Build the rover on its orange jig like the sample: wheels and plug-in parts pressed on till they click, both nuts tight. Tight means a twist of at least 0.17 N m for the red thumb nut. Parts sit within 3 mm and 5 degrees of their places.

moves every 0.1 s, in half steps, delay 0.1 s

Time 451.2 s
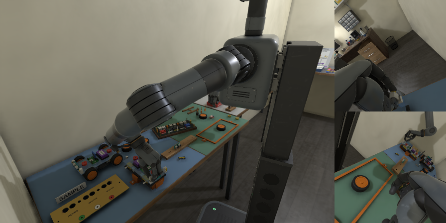C525 R581625543500600500440500420031t517514609i527579610m506544575r487540567e664559518 L481636390506600495416507554005t517464623i525439625m506447622r486458557e491540348

L500508500
hold
hold
Lt501495499i499506498
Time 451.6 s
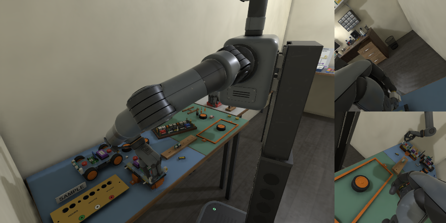C525 R581625543500600500440500420031t517514609i527579610m506544575r487540567e664559518 L481637390506600495416507554005t518464623i525439625m506447622r486458557e491541348

Lt499500500i500501500
Lt500501500i500499500m500499500
Lt500502500i500498500m500498500
L500502500t501502500i500498500m500497500
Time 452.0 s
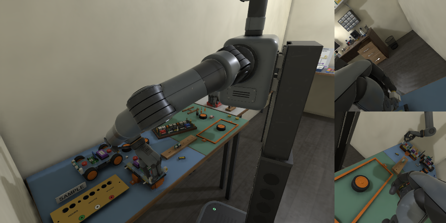C525 R581625543500600500440500420031t517514609i527579610m506544575r487540567e664559518 L481637390506600495416507554007t517466623i525438625m506446622r486458557e491541348

Lt501502500i500497500m500496500
Lt500505500i500496500m500492501r500501504
Li500497500m500492502r500501505
Lm500493502r500501505
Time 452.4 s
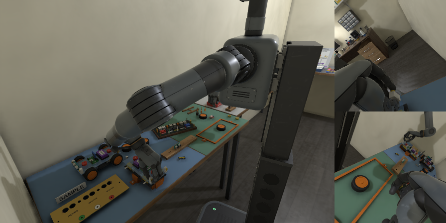C525 R581625543500600500440500420031t517514609i527579610m506544575r487540567e664559518 L481637390506600495416507554015t518469623i525435625m506441622r487458558e491541348

Lt500502501r500501505
L500488500m500498501r500501505
L501466498
L511466490504500505500
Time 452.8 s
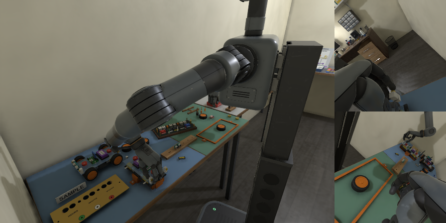C525 R581625543500600500440500420031t517514609i527579610m506544575r487540567e664559518 L481636390506600495416507554023t517473624i525433625m506434624r487460565e491541348

L527488479508500510500
L532506480508500510500
L516510489
L504510498
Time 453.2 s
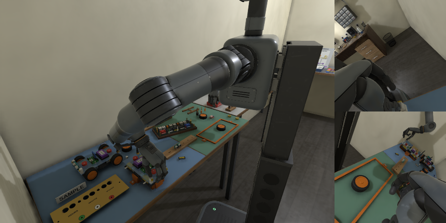C525 R581625543500600500440500420031t517514609i527579610m506544575r487540567e664559518 L485633387500600500416500554024t517474624i525433625m506434624r487460566e494534342

L502514501t500497499
L503516499
Lt500497499
hold
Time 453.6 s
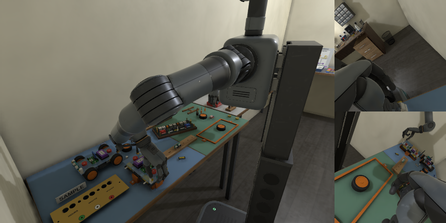C525 R581626543500600500440500420031t517514609i527579610m506544575r487540567e664559518 L485633387499600500416499554024t517474623i525433625m506434624r487460566e495534342

Lt499497500
Lt499496500
L502510497
L504504498t500496500
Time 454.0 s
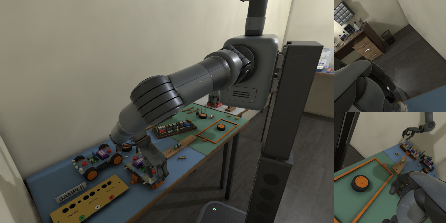C525 R581626543500600500440500420031t517514609i527579610m506544575r487540567e664559518 L485633387498600501416498554024t517474623i525433625m506434624r487460566e495534342

L504500498
L503498495t500495500
L503498495
L504502498t500494499
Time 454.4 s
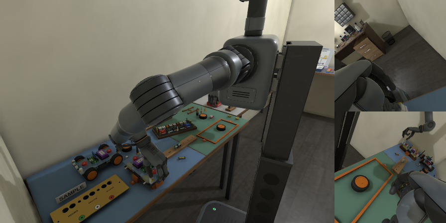C525 R580625543500600500440500420031t517514609i527579610m506544575r487540567e664559518 L485633386499600500416499554025t516475624i525433625m506434624r487460566e495534341

L504504498
L504508498t501493499
L504512498t501493498
L506516499t502492498
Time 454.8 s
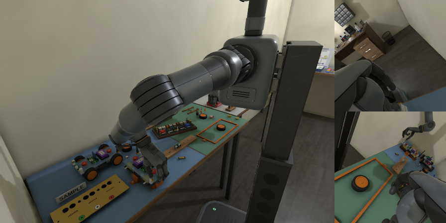C525 R581625543500600500440500420031t517514609i527579610m506544575r487540567e664559518 L485633386499600500416499554025t516475624i525433625m506434624r487460566e495534341

L507516497
L505516496t502492499
Lt501491499
hold
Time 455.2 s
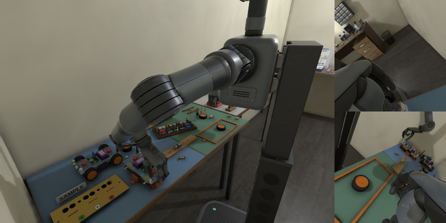C525 R581626543500600500440500420031t517514609i527579610m506544575r487540567e664559518 L486633387498600501416498554025t517475624i525433625m506434624r487460566e495534342

hold
L503508495t501491499
L503500495
L503494495t501491498
L506490494
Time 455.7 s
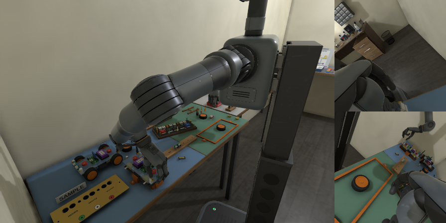C525 R581626543500600500440500420031t517514609i527579610m506544575r487540567e664559518 L485633387498600501416498554024t517474624i525433625m506434624r487460566e495534341

hold
Lt502492498
Lt500504501
Lt499507501
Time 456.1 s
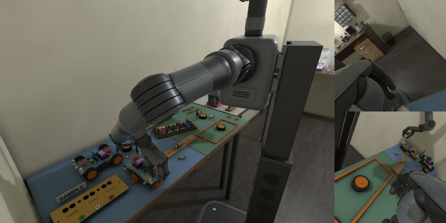C525 R581625543500600500440500420031t517514609i527579610m506544575r487540567e664559518 L486632386500600500416500554016t518466622i525433625m506434624r487460566e495533341

Lt499506501
hold
L499500502
L493502503
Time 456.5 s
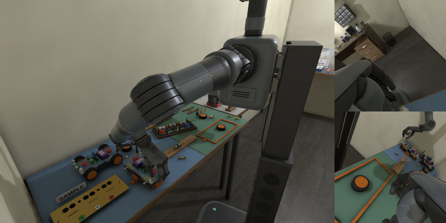C525 R580625543500600500440500420031t517514609i527579610m506544575r487540567e664559518 L486632386500600500416500554022t517472623i525433625m506434624r487460566e495533341

L488504504
L489504503
L496504500
L501504498
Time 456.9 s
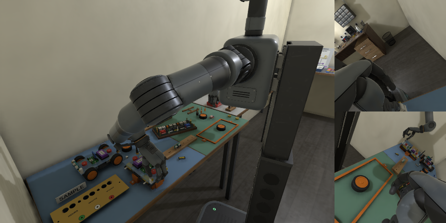C525 R581625543500600500440500420031t517514609i527579610m506544575r487540567e664559518 L484632387500600500416500554022t517472623i525433625m506434624r487460566e495534342

hold
hold
hold
hold
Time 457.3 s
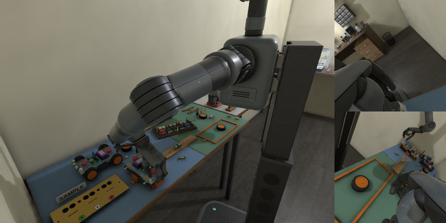C525 R581625543500600500440500420031t517514609i527579610m506544575r487540567e664559518 L484633387500600500416500554023t517473623i525433625m506434624r487460566e495534342

L501498498
L504496498
L503500499
L502504501
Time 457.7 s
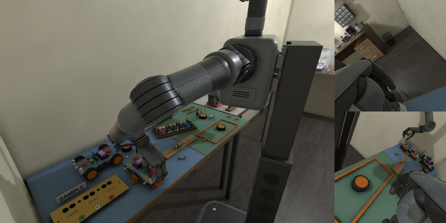C525 R581625543500600500440500420031t517514609i527579610m506544575r487540567e664559518 L485632386500600500416500554023t517473623i525433625m506434624r487460566e495534342

L500506500
hold
hold
hold
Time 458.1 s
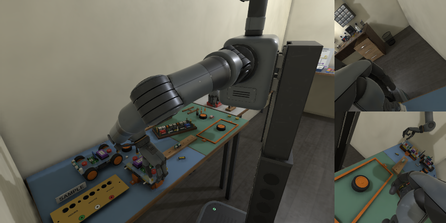C525 R581625543500600500440500420031t517514609i527579610m506544575r487540567e664559518 L485633386500600500416500554023t517473623i525433625m506434624r487460566e495534342

L501504498500504500500t500501501
L501504498500508500500
L500508500
L500512500t499500500
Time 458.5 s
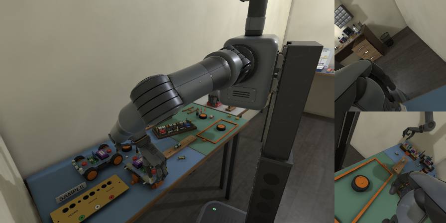C525 R581625543500600500440500420031t517514609i527579610m506544575r487540567e664559518 L485633386499600500418499557023t517473624i525433625m506434624r487460566e495534342

L500516500
L500518500
hold
hold
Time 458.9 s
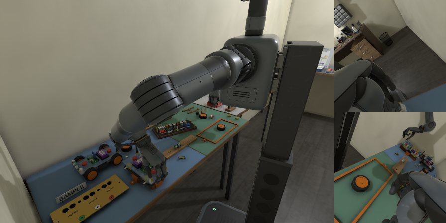C525 R581625543500600500440500420031t517514609i527579610m506544575r487540567e664559518 L484633387498600500418498557022t518472623i525433625m506434624r487460566e495534342

L504516498t498501500
hold
hold
L503520499t497501501
L503522499
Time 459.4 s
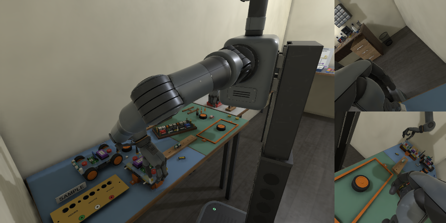C525 R581626543500600500440500420031t517514609i527579610m506544575r487540567e664559518 L485633386498600500418498557023t518473623i525433625m506434624r487460566e495534342

L506526499
L506528499
hold
Lt496501501
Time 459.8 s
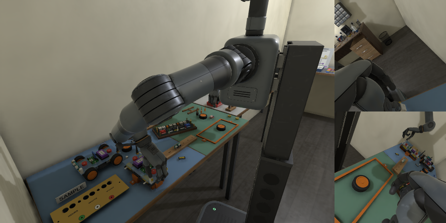C525 R581626543500600500440500420031t517514609i527579610m506544575r487540567e664559518 L485633387496600501418497557023t518473624i525433625m506434624r487460566e495534342

L504528498
Lt495501500
hold
L502522497
L501514498
L501508498
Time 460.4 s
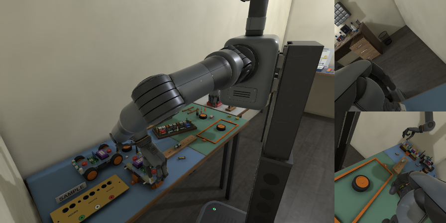C525 R581626543500600500440500420031t517514609i527579610m506544575r487540567e664559518 L485633386496600501418497557023t517473623i525433625m506434624r487460566e495534341

L500500500
L502494501
L501488503
L500480500t502500500
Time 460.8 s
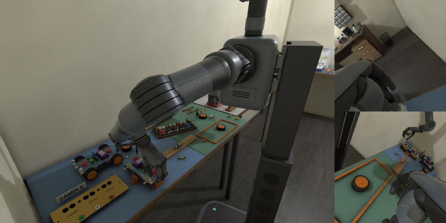C525 R580625543500600500440500420031t517514609i527579610m506544575r487540567e664559518 L485632386499600500418499557024t513474624i525433625m506434624r487460566e495534342

L501476498t503499500
L501484498t503499500
hold
hold
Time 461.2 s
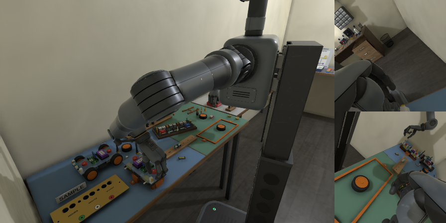C525 R581625543500600500440500420031t517514609i527579610m506544575r487540567e664559518 L485628386499600500418499557023t516473624i525433625m506434624r487460566e496531341

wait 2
L490502513496498495500
L481506523493494493500
L479514522
L487518513497498498500
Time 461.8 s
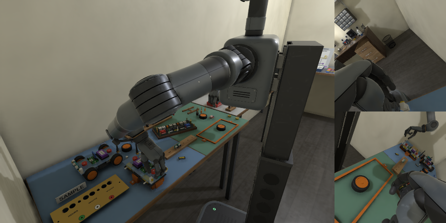C525 R581625543500600500440500420031t517514609i527579610m506544575r487540567e664559518 L483629388502600497417503555023t517473624i525433625m506434624r487460567e493534344

L495512504
hold
hold
hold
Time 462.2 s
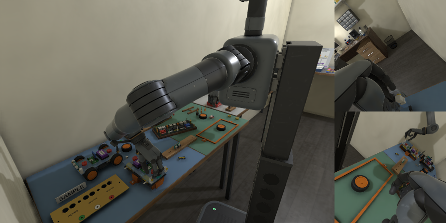C525 R581625543500600500440500420031t517514609i527579610m506544575r487540567e664559518 L481631390503600496416505554023t517473624i525433625m506434624r487460567e492537346

L500510500
L500518500
L501522498
L501518498
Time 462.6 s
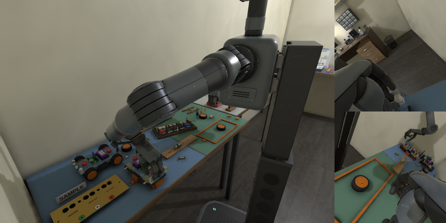C525 R581625543500600500440500420031t517514609i527579610m506544575r487540567e664559518 L481633390503600496416505554023t517473624i525433625m506434624r487460567e492538346

L501512498
hold
hold
hold
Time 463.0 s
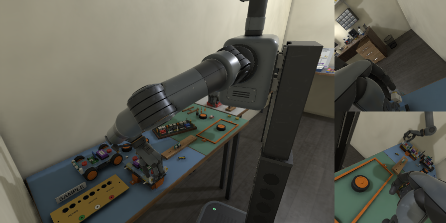C525 R581625543500600500440500420031t517514609i527579610m506544575r487540567e664559518 L481636390503600496416505554023t517473624i525433625m506434624r487460567e492540347

Lt500495500i499506500m500505500
hold
Lt500495500i499506500m500505500
Lt500495500i500504500m500504500
Lt500497499i500503499m500501499
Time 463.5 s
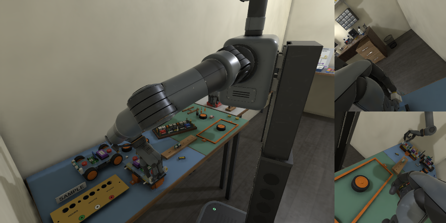C525 R581625543500600500440500420031t517514609i527579610m506544575r487540567e664559518 L481636390503600496416505554012t517468624i525439625m506439625r487460567e492540347

Lt501493498i500505498m500502499r500500497
Lt501490496i499507497m500503498
Lr500500497
Lt502490497i499508498m500504499r500500497
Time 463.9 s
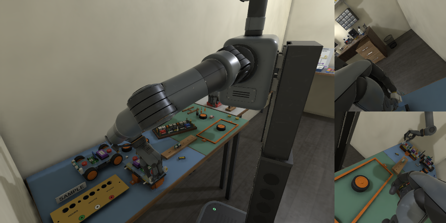C525 R581625543500600500440500420031t517514609i527579610m506544575r487540567e664559518 L481636390503600496416505554007t516465623i525439625m506442623r487460564e492540347

Lt502491498i499509498r500500497
Lt502492498r500500497
Lt502491498i499510497r500500497
hold
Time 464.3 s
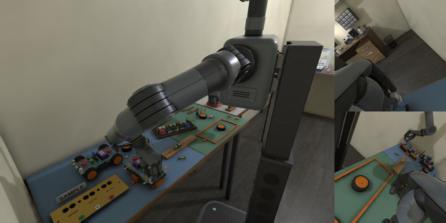C525 R581625543500600500440500420031t517514609i527579610m506544575r487540567e664559518 L481636390503600496416505554005t516464623i525439625m506446622r487460560e492540347

L499500502500494500500t502492498r500499498
L499500502500486500500t502493498i499509497r500499498
L500500500500486500500t502495499i499508498m500499501
L500500500t502497499i499507498m500498501r500499499
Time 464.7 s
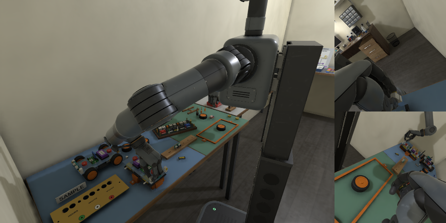C525 R581625543500600500440500420031t517514609i527579610m506544575r487540567e664559518 L481636390503600496413505549006t516464623i525439625m506446622r487459557e492540347

Lt501497499i499506498m500498501r500499500
Lt501498500m500498501r500500502
Lr500500503
L500502500500498500500t502490497i499509498m500502499r500501503
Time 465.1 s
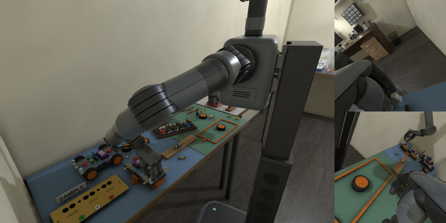C525 R581625543500600500440500420031t517514609i527579610m506544575r487540567e664559518 L481636390504600496412505548008t517466624i525440625m506443624r487458558e492540346

L499504502500494500500t503479492i499513495m500507496r500500501
L499504502500494500500t504473488i499517493m500510494r500500499
L500504500500496500500t504476490m500507497r500499498
Lt505477490i498520492m500504499r500499498
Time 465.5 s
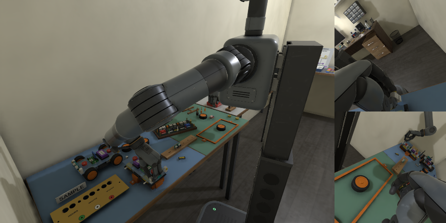C525 R581625543500600500440500420031t517514609i527579610m506544575r487540567e664559518 L481636390504600496411505545001t515462622i525438625m506451619r487458559e492540346

Lt506476490i498521492m500503499r500499498
Li498522492m500503499
Lt505478491i498519493m500502499
Lt505482493i498518494m500501500
Lt504486495i499516495m500499501
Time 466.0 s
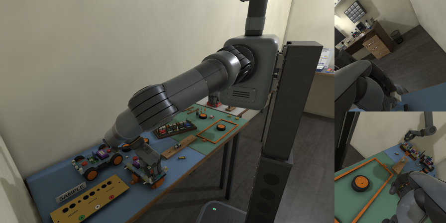C525 R581625543500600500440500420031t517514609i527579610m506544575r487540567e664559518 L481636390504600496410505544000t515462622i525438626m506452620r486457557e492540346

Lt504489496i499515495m500498501
L500502500500498500500t504492498i499513496m500496502
L500504500500496500500t503494498i499512496
L500506500502492501500
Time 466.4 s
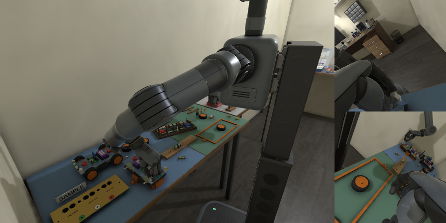C525 R581625543500600500440500420031t517514609i527579610m506544575r487540567e664559518 L481636390504600496410505544002t516463623i525438626m506450621r486457557e492540346

L500508500502492501500t503492498i499512496
L499510502500494500500t503487496i499514495m500501499
L499512502t504482494i499516494m500504498
L499514502t504481493
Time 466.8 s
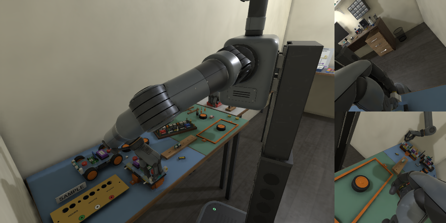C525 R581625543500600500440500420031t517514609i527579610m506544575r487540567e664559518 L481636390504600496408505539004t516464623i525439625m506448622r486457557e493540346

Lt504481493i499517494
Lt504483494i499517494
Lt504484494
Lt504485495i499517494
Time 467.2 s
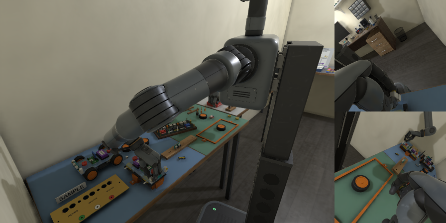C525 R581625543500600500440500420031t517514609i527579610m506544575r487540567e664559518 L481636390504600496408505539001t516462622i525438626m506451621r486457557e492541346

Lt504486495i499516494
L502516501m500499500
L502518501
L500516500i498518494
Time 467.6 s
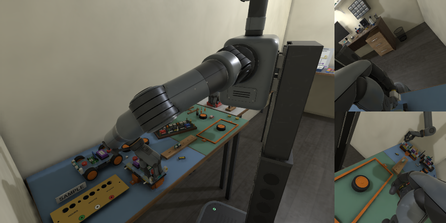C525 R581625543500600500440500420031t517514609i527579610m506544575r487540567e664559518 L481638391504600496408505539001t516462622i525439625m506451621r486457557e492541346

L501510498t504484495i498518494m500501500
L499510497t505482493i498520492m500503498
hold
L498510499t505484494i499517494m500502499
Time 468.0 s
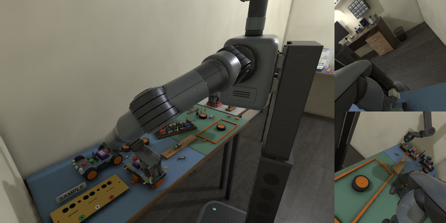C525 R581625543500600500440500420031t517514609i527579610m506544575r487540567e664559518 L481639391504600496408505539000t516461622i525440625m506451620r486457557e492542347

Lt505485495m500501500
hold
Lt505487495i499516494m500500501
L499506497500498500500t502493498i499508498m500501500
